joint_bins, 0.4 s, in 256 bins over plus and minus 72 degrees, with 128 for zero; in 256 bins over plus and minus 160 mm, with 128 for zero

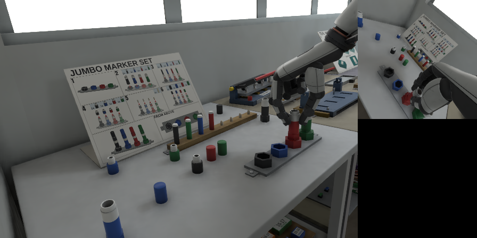R joints 8 -17 129 21 51 -75, 489 42 939, 1 -1 -100, 84 55 0, 14, tips 21 47 177, 34 83 178, 8 82 178, -14 62 79, -31 59 72. Torso joints 376. Base. Camera 60 553 1167, 87 -37 -32, -42 -90 -10

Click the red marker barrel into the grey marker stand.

128 128 129 129 127 128 0 129 131 126 128 126 127 128 126 127 128 128 128 128 128 128 128 128 128 128
